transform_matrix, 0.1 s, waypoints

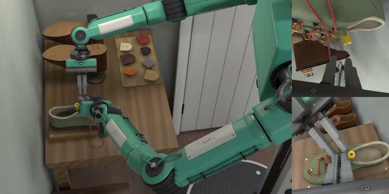R 727 -90 192, -7 66 -75, 99 14 3, 5. L 718 -60 177, 57 -67 -47, 82 41 40, 16. Base. Camera 414 937 1450, 5 -63 -78, -100 -8 0
right matrix: -0.122 0.990 -0.073 0.727 0.737 0.139 0.661 -0.090 0.664 0.027 -0.747 0.192; gripper: 0.005
left matrix: 0.076 0.818 0.571 0.718 0.611 0.414 -0.675 -0.060 -0.788 0.400 -0.468 0.177; gripper: 0.016
base: 0.000 0.000 0.000

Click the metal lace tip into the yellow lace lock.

right matrix: -0.144 0.988 -0.059 0.731 0.800 0.151 0.581 -0.087 0.583 0.036 -0.812 0.194; gripper: 0.000
left matrix: 0.072 0.818 0.570 0.707 0.619 0.412 -0.669 -0.046 -0.782 0.401 -0.477 0.182; gripper: 0.050
